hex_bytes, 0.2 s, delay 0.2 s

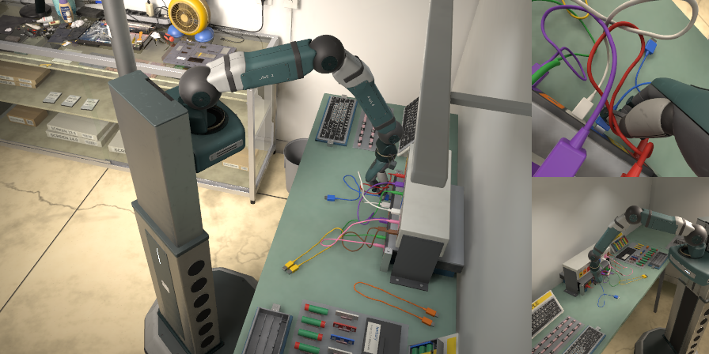R 407 1187 1170, 56 80 -21, -75 60 28, 0, tips 50 57 113, 20 55 122, 5 40 64. Base. Camera 1255, 0 69 72, 100 0 0

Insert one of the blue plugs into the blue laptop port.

8047FE7E5937792869FFF800800800800800800800800800800800800
